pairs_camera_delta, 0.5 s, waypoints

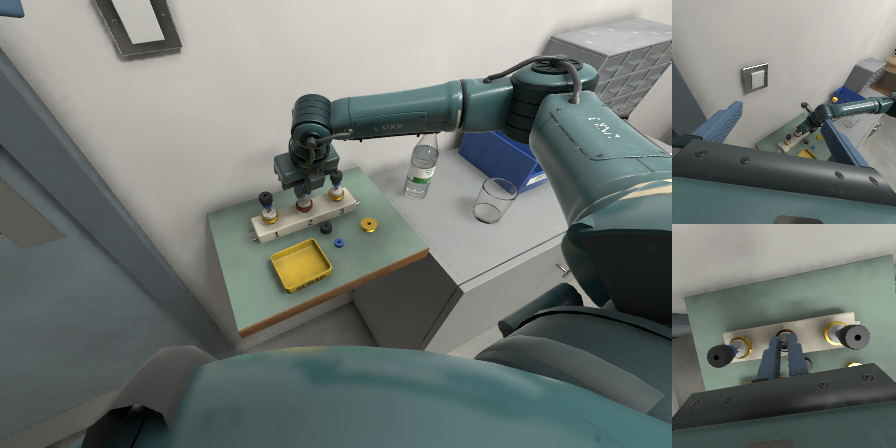R -71 -73 622, -18 38 91, 87 -36 32, 11. L -266 -159 185, 29 -46 84, 94 32 -15, 110. Base. Head -27 49. Camera 511, 0 -66 -75

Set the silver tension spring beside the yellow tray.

R: position x=+20 y=-10 z=-46 rotation rx=+0.0 ry=+0.4 rz=+0.3 grip=-5 | L: position x=+0 y=+0 z=+0
